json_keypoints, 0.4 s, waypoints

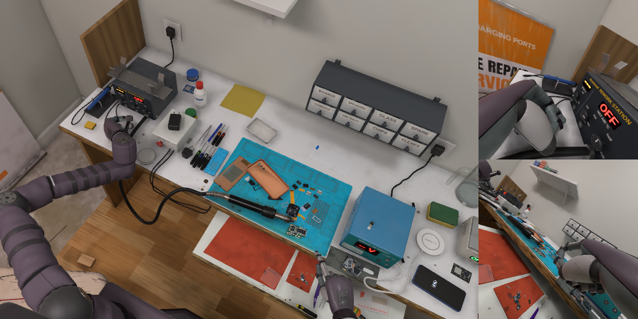R 491 -332 810, 49 29 -82, 71 41 57, 0, tips 35 89 106, 29 118 140, 6 32 67, -9 29 61, -21 30 56. L 705 549 815, 83 15 -54, 18 -98 0, 0, tips 21 -47 89, 15 -46 143, 7 -35 80, -9 -32 70, -22 -31 62. Camera 75 -186 1932, 51 21 -84, 46 -89 6
{"right": {"points": [432.0, -366.0, 908.2, 484.2, -335.9, 803.9, 498.4, -327.7, 815.3], "thumb": [34.7, 89.0, 105.6], "index": [29.5, 117.7, 140.4], "middle": [5.6, 31.6, 67.0], "ring": [-8.5, 28.9, 61.1], "little": [-21.0, 30.1, 55.9]}, "left": {"points": [605.8, 532.1, 879.7, 706.9, 539.6, 814.7, 703.4, 559.3, 814.6], "thumb": [21.4, -46.5, 89.1], "index": [15.0, -45.6, 143.3], "middle": [6.8, -35.2, 79.8], "ring": [-8.7, -31.8, 69.9], "little": [-22.4, -31.3, 62.5]}}

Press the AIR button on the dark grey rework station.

{"right": {"thumb": [34.6, 89.4, 105.2], "middle": [5.7, 31.4, 67.2], "ring": [-8.5, 28.9, 61.0], "little": [-21.2, 30.1, 56.7]}, "left": {"points": [621.4, 532.3, 874.8, 722.5, 539.8, 809.9, 719.0, 559.5, 809.8], "thumb": [21.2, -46.4, 89.2], "index": [14.8, -46.1, 143.4], "middle": [6.8, -35.2, 79.9], "ring": [-8.8, -31.8, 69.8], "little": [-22.1, -31.1, 62.7]}}
